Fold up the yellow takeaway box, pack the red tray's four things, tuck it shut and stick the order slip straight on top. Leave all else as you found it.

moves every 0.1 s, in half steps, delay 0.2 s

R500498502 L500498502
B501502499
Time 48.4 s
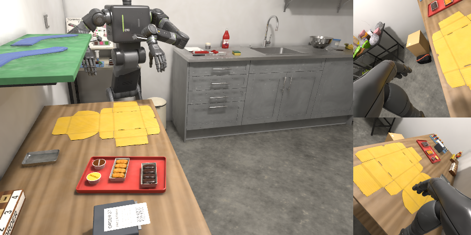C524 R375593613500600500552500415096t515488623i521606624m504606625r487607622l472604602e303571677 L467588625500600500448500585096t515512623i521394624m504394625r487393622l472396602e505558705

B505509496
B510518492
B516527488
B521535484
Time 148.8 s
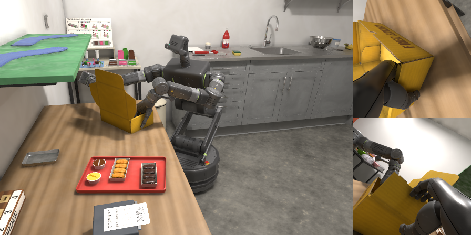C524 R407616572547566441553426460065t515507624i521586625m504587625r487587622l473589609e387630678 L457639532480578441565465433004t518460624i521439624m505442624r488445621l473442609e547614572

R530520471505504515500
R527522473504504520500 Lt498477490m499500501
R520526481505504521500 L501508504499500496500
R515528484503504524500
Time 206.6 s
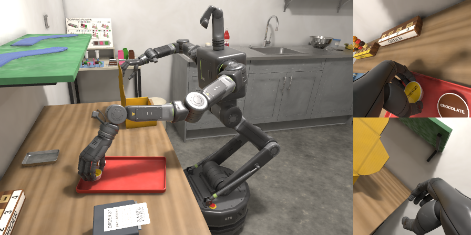C524 R420606640458585468433447448036t515521624i521572625m504573625r487573621l472575609e510572725 L430631431500600500562500578042t515482624i522426625m504424625r488431622l472429609e520588478

L547454573500534500500
L559480589500544500500
L566484604500552500500
L570486611500554500500
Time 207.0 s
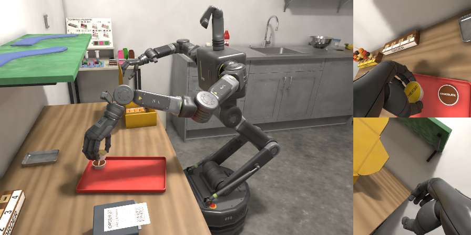C524 R420606640458585468433447448036t515521624i521572625m504573625r487573621l472575609e510572725 L437618442500600499575501566042t515482624i522426625m504424625r488431622l472429609e534590470

L571486613500556498500e582500471
L571486613500556498500
L573488615500556498500
L570486618502556500500
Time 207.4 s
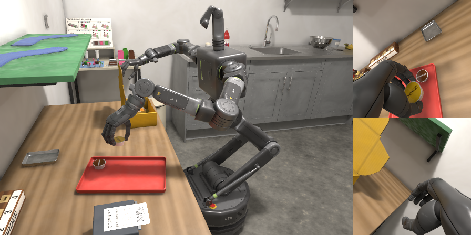C524 R420606640458585468433447448036t515521624i521572625m504573625r487573621l472575609e510572725 L451615463499600497594502535042t515482624i522426625m504424625r488431622l472429609e550591464

L564488619502558500500
L552488622502558500500
L539490627500558500500
L521494631500558500500
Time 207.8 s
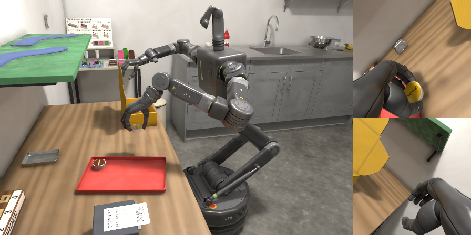C524 R421606640458585468433447448036t515521624i521572625m504573625r487573621l472575609e510572725 L464613486498600497600502497042t515482624i522426625m504424625r488431622l472429609e559590462

L504496634500558500500
L489496632500556500500e421516522
L478498632500556500500
L469498626500556500500
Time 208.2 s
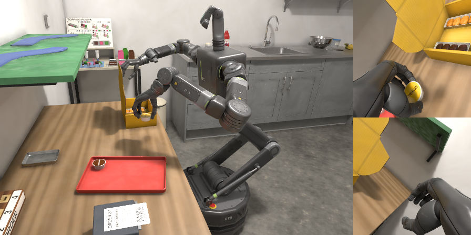C524 R421606640458585468433447448036t515521624i521572625m504573625r487573621l472575609e510572725 L467612511497600497591501459042t515482624i522426625m504424625r488431622l472429609e549593464

L458500622500556500500
L444500617500554500500
L435500613500554500500
L432500610498554500500
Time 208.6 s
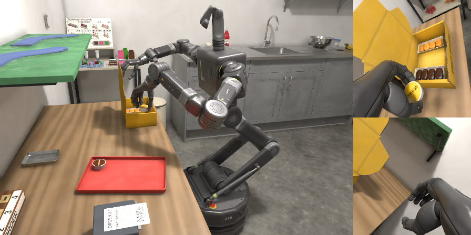C524 R420606640458585468433447448036t515521624i521572625m504573625r487573621l472575609e509572725 L460612537496600497569501427042t515482624i522426625m504424625r488431622l472429609e528596475

L433500603498552502500
L447512584500542502500
L465530555500528502500
L485536526500514502500
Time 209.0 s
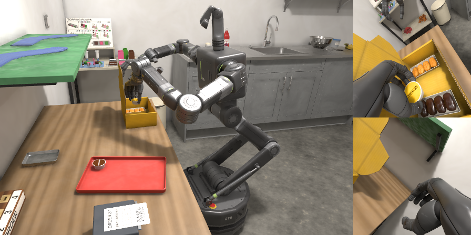C524 R420606640458585468433447448036t515521624i521572625m504573625r487573621l472575609e510572725 L447613558496600498539499408042t515482624i522426625m504424625r488431622l472429609e508595492

L497522507
hold
L502496500
hold
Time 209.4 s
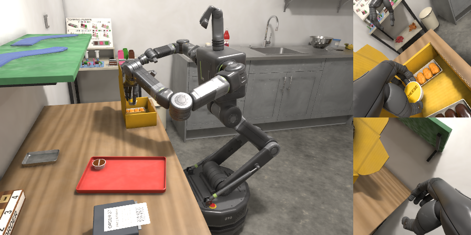C524 R420606640458585468433447448036t515521624i521572625m504573625r487573621l472575609e510572725 L443618564495600498530500404042t515482624i522426625m504424625r488431622l472429609e506598496

L502500500
L502516498
L502536498
L502550500
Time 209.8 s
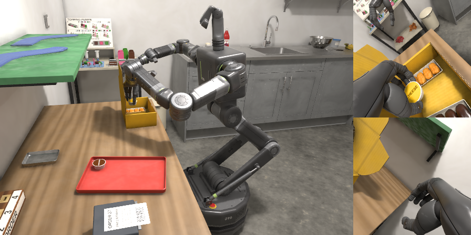C524 R420606640458585468433447448036t515521624i521572625m504573625r487573621l472575609e510572725 L443619564495600498530500405042t515482624i522426625m504424625r488431622l472429609e507598496

L502554500e510522500
L504554499
L503552497
L502546498
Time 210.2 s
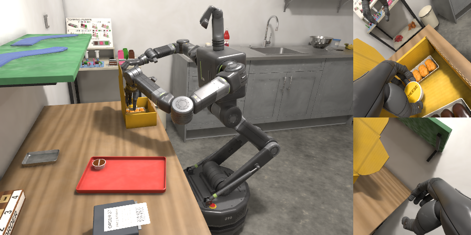C524 R420606640458585468433447448036t515521624i521572625m504573625r487573621l472575609e510572725 L443629564495600498530500405042t515482624i522426625m504424625r488431622l472429609e509603495

L502534498
L502518500
L502506500
hold
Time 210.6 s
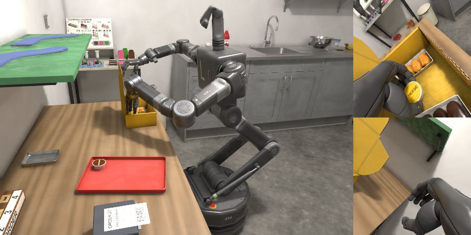C524 R420606640458585468433447448036t515521624i521572625m504573625r487573621l472575609e510572725 L443637564495600498530500405042t515482624i522426625m504424625r488431622l472429609e510607496

hold
hold
hold
L503500497
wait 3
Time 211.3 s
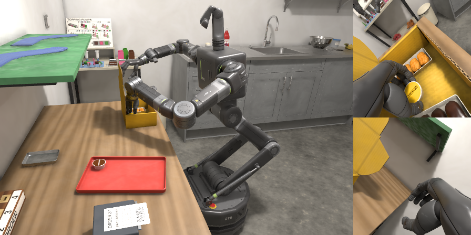C524 R420606640458585468433447448036t515521624i521572625m504573625r487573621l472575609e509572725 L443638564495600498530500405042t515482624i522426625m504425625r488431622l472429609e511607496

L502496500t500495500i499502500m500502500
Lt500498500i500501500m500501500
L502492500t500501500i500499500m500499500r500499500l500499500
L502488500t500501500m500499500r500498500l500498500
L502484500t500502500i500498500m500498500r500497500l500497500
L502478498t500502500i500497500m500497500r500497500l500497500
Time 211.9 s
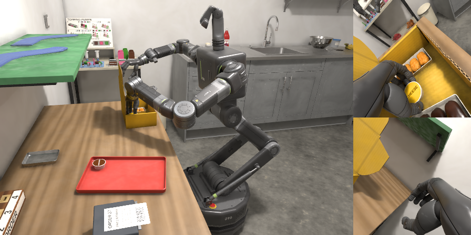C524 R420606640458585468433447448036t515521624i521572625m504573625r487573621l472575609e509572725 L443637564495600498530500405045t515484624i521425625m504423625r488430622l472428609e510606496

L502454498t500503500i500497500m500497500r500497500l500497500
L503426497i500497500r500496500l500496500
L508400490500494500500r500493500l500493500
L517394476500484500500i500498500r500493500l500493500
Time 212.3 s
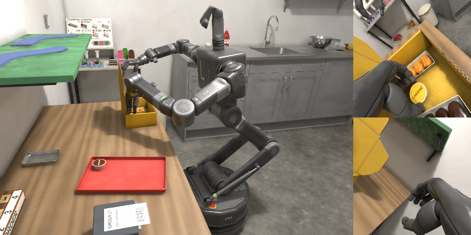C524 R420606640458585468433447448036t515521624i521572625m504573625r487573621l472575609e510572725 L443629563495600498530500405050t515486624i521422625m504420625r488426622l472424609e509603495

L540420442502462500500e536464441
L562460410502444500500
L573484389502430500500
L573490387502428500500
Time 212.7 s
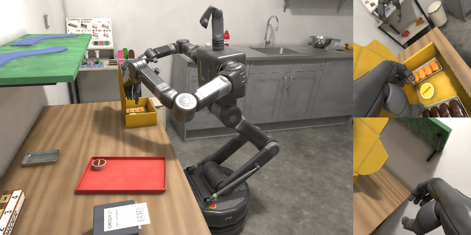C524 R420606640458585468433447448036t515521624i521572625m504573625r487573621l472575609e509572725 L450614553495600498551500414052t515487624i521420625m504420625r488419622l472417609e515596485

L567494389502428500500
L558496384502426500500
L545496379502426500500
L533498374502428500500
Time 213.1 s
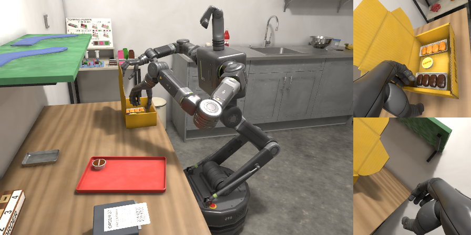C524 R420606640458585468433447448036t515521624i521572625m504573625r487573621l472575609e510572725 L463612531496600497586502449052t515487624i521420625m504420625r488419622l472417609e537595469

L520498372502428500500
L509500375502428500500
L491502379502426500500
L476506382502426500500
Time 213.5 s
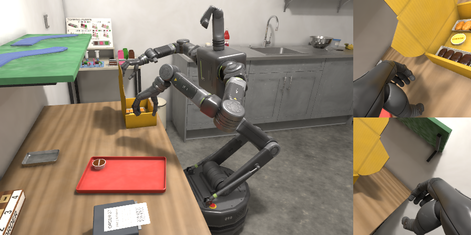C524 R421606640458585468433447448036t515521624i521572625m504573625r487573621l472575609e510572725 L467612506497600497600502497052t515487624i521420625m504420625r488419622l472417609e553592463

L453508390502426500500e471498507
L435508396502428500500
L420510401500428500500
L413512405500428500500
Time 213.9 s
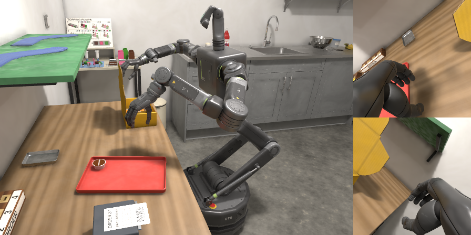C524 R421606640458585468433447448036t515521624i521572625m504573625r487573621l472575609e510572725 L459614483499600499589501546052t515487624i521420625m504420625r488419622l472417609e550591464

L407514406500426500500
L408512408500428500500
L416514418500436500500
L424514425500442500500
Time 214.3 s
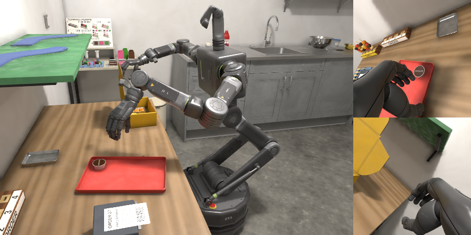C524 R420606640458585468433447448036t515521624i521572625m504573625r487573621l472575609e509572725 L442617464500600500556500583052t515487624i521420625m504420625r488419622l472417609e531592472

L442526441500452500500
L461544462498468500500
L480548482498484500500
L490528494
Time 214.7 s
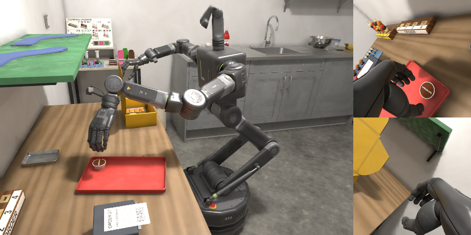C524 R420606640458585468433447448036t515521624i521572625m504573625r487573621l472575609e510571725 L430622452501600501525499597052t515487624i521420625m504420625r488419622l472417609e514589484

hold
hold
hold
L502500502
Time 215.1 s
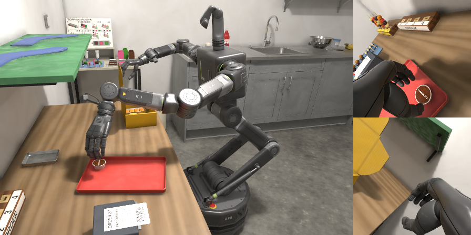C524 R420606640458585468433447448036t515521624i521572625m504573625r487573621l472575609e510571726 L429626451500600500523500597052t515487624i521420625m504420625r488419622l472417609e513589485

hold
L502514498t500505500i500495500m500495500r500495500l500495500
L501540494t500506500i500494500m500493500r500494500l500494500e500510502
L500560492
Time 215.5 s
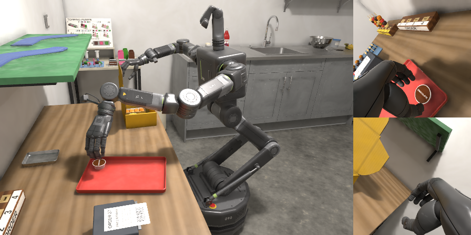C524 R420606640458585468433447448036t515521624i521572625m504573625r487573621l472575609e510571725 L429627451500600500524500597054t515488624i521419625m504419625r488418622l472416609e513590485

L501560494
L502542498
hold
hold
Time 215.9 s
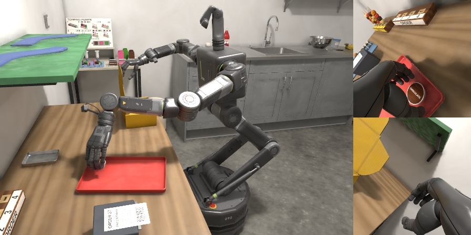C524 R420606640458585468433447448036t515521624i521572625m504573625r487573621l472575609e510571725 L428638450501600500524500597064t515493624i522414625m504413625r487413622l472411609e513594486

L502496500
hold
Lt500496500i499503500m500503500r500502500l500502500
Lt500490500i499509500m500508500r500508500l500508500
Lt500487500i500512500m500512500r500512500l500511500
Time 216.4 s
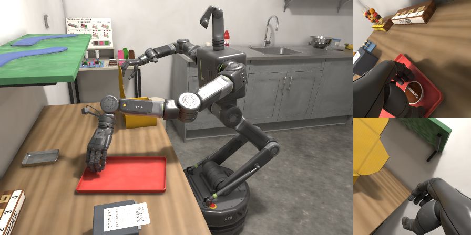C524 R420606640458585468433447448036t515521624i521572625m504573625r487573621l472575609e510571725 L428638450500600500524500597063t515492624i521415625m504414625r488414622l472412609e513594486

Lt500499500i500503500m500504500r500506500l500506500
Lt500496500i500502500m500501500r500506500l500505500
Lt500495500i500502500
Lm500501500l500503500
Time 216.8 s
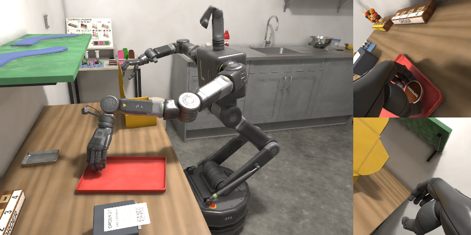C524 R420606640458585468433447448036t515521624i521572625m504573625r487573621l472575609e510571725 L428638450500600500524500597047t515484624i521422625m504422625r488423622l472422610e513594486

Lt500495499i500503499m500502499r500503500l500503500
Lt501495499i500505499m500503499r500503500l500503500
hold
Li500504500m500502500
hold
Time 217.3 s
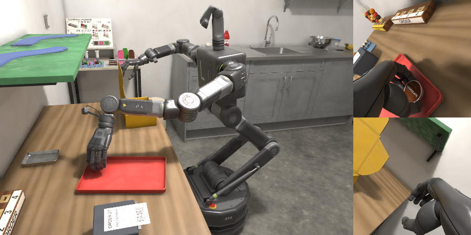C524 R420606640458585468433447448036t515521624i521572625m504573625r487573621l472575609e510571725 L428638450500600500524500597042t515481624i521424625m504423625r488429622l472427609e513594486

Lt500495499
hold
hold
L502472500
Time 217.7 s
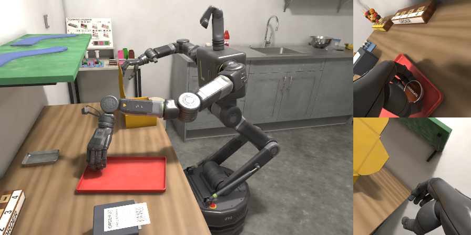C524 R420606640458585468433447448036t515521624i521572625m504573625r487573621l472575609e510571725 L428638450500600500524500597042t515481624i521424625m504423625r488429622l472427609e513594486

L504444501
L510410508500506500500
L521402520500514500500
L540420540500530500500e555492451
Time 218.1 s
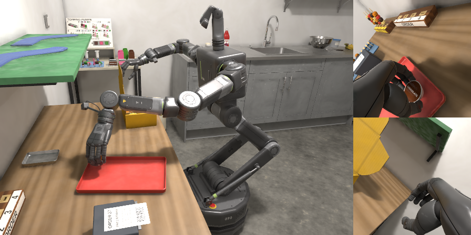C524 R420606640458585468433447448036t515521624i521572625m504573625r487573621l472575609e510571725 L429629450501600500525500597042t515481624i521424625m504423625r488429622l472427609e514591485

L558454559500544500500e581510439
L574478574500556500500e597518437
L583482586500566500500
L591484592500572498500
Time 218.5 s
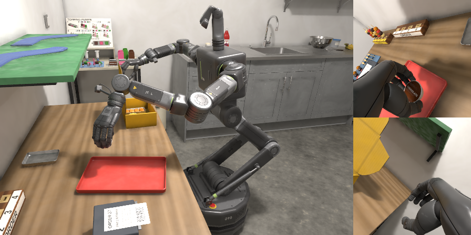C524 R420606640458585468433447448036t515521624i521572625m504573625r487573621l472575609e510571725 L438618461500600499550501587042t515481624i521424625m504423625r488429622l472427609e527591474

L594484598500576498500
L588484599500574498500
L583486602500574498500
L569488605500574500500e560486482
